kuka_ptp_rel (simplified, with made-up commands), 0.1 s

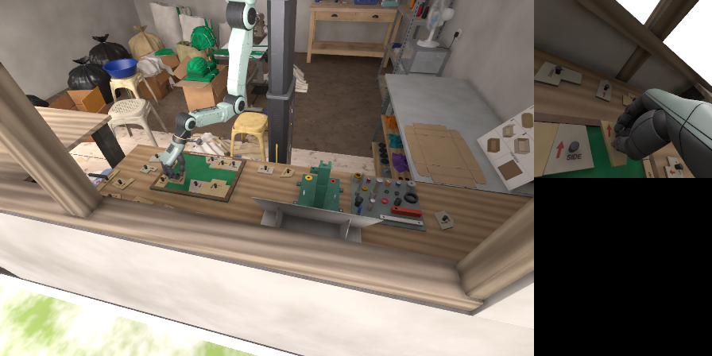R joints -71 12 95 -7 -71 10, 278 553 80, 1 0 -100, 49 87 1, 6, tips 20 43 148, 31 68 150, 8 68 150, -13 51 70. Torso joints 738. Base. Camera -362 1271 886, 19 -69 -70, -97 -24 -2

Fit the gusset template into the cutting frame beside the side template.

PTP_REL {A1 -0.62, A2 -0.23, A3 -1.20, A4 -0.48, A5 1.35, A6 0.83}
GRIP(0.0)
